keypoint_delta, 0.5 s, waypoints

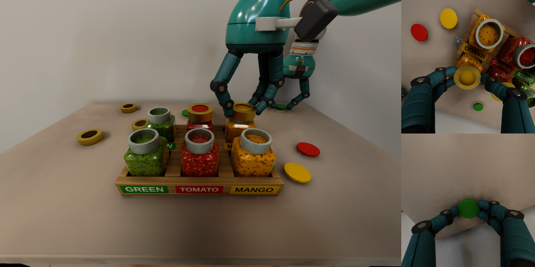R 277 178 432, -1 100 3, -93 -2 37, 32, tips 0 -25 145, 12 25 146, -12 25 146. L 77 100 229, 1 100 3, -92 2 -38, 39, tips 0 28 144, 12 -27 146, -12 -28 146. Base. Head 0 35. Camera 195, 0 57 82, 100 0 0

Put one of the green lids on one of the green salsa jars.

R500502500486500506515501494t500509498i500492498m500492498 L500502500495499501506500498t500503500i500497500m500497500 B500500500
